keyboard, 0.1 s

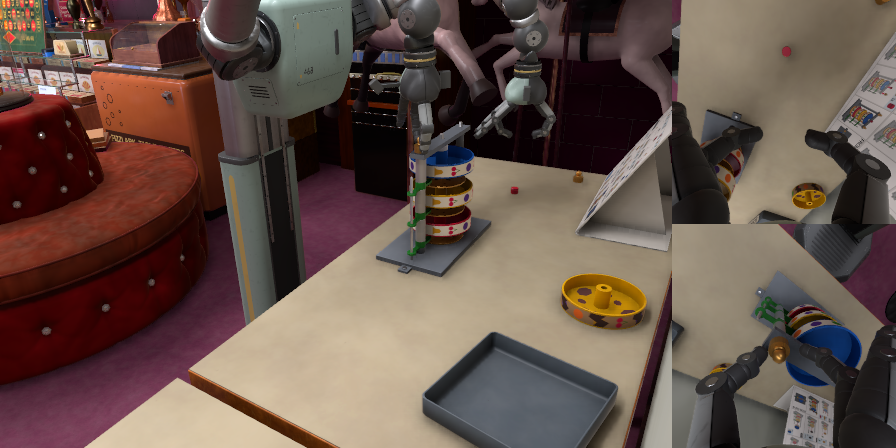R 149 324 1042, 2 100 4, -8 -3 100, 36, tips 0 -28 144, 23 101 131, 0 26 146, -23 101 131. L 427 403 1274, 0 100 0, 97 0 -26, 43, tips 0 31 129, 23 -102 129, 0 -30 131, -23 -103 129. Base. Camera 1385, -3 43 90, 100 6 0

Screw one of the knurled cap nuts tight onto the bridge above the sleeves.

R> q12
